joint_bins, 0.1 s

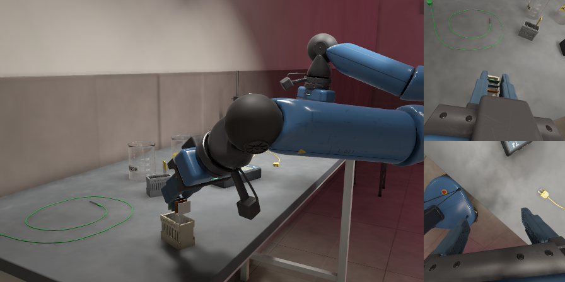R joints -28 18 94 0 -107 132, 498 11 121, 7 4 -100, 97 -23 6, 94. L joints 64 -7 104 47 -73 -67, 396 498 93, 79 1 -61, 1 -100 0, 25. Torso joints 789. Base. Camera -133 842 302, 77 -61 -19, -62 -78 0

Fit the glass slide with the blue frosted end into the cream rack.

128 128 128 128 128 128 255 128 128 128 128 128 128 107 128 128 128 128
